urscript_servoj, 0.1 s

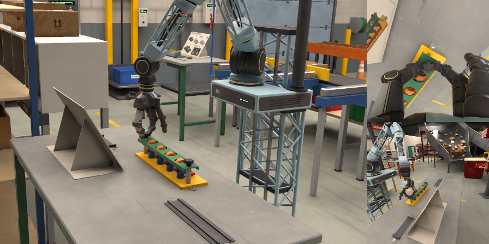R joints -36 38 -43 129 54 32 102, 555 -5 106, 1 0 -100, -88 -48 -1, 23, tips 0 -24 175, 30 95 176, 0 23 178, -30 94 176. Torso joints 608. Base. Camera 1297 1668 645, -47 -85 -26, -88 47 3
servoj([-0.6258, 0.6711, -0.7520, 2.2538, 0.9429, 0.5552, 1.7760])
rq_move(216)
set_thumb([0.000, -0.024, 0.175])
set_index([0.030, 0.095, 0.176])
set_middle([0.000, 0.023, 0.178])
set_ring([-0.030, 0.094, 0.176])
set_torso([0.608])
set_base([0.000, 0.000, 0.0000])

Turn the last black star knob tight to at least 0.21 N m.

servoj([-0.6259, 0.6675, -0.7492, 2.2550, 0.9420, 0.5533, 1.7691])
rq_move(241)
set_thumb([0.000, -0.017, 0.172])
set_middle([0.000, 0.009, 0.173])
set_ring([-0.030, 0.095, 0.176])
set_base([0.000, 0.000, 0.0002])
